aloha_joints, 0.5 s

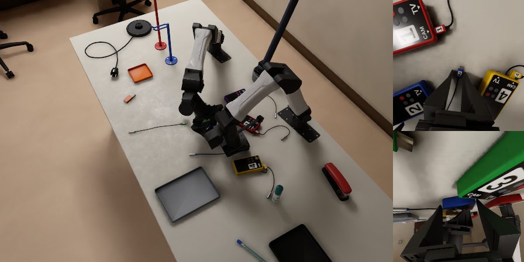R joints 42 51 58 53 49 -64, 401 111 21, -26 64 -72, -93 -38 0, 75. L joints 9 28 100 68 91 -4, 324 262 13, -25 6 -97, 22 97 0, 24. Camera 931 793 1178, -33 -49 -80, -82 58 -1
[0.163, 0.481, 1.743, 1.180, 1.584, -0.063, 0.32, 0.727, 0.895, 1.018, 0.920, 0.860, -1.118, 1.00]

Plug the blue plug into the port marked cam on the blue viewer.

[0.163, 0.481, 1.743, 1.180, 1.584, -0.063, 0.32, 0.726, 0.894, 1.034, 0.905, 0.858, -1.118, 0.73]
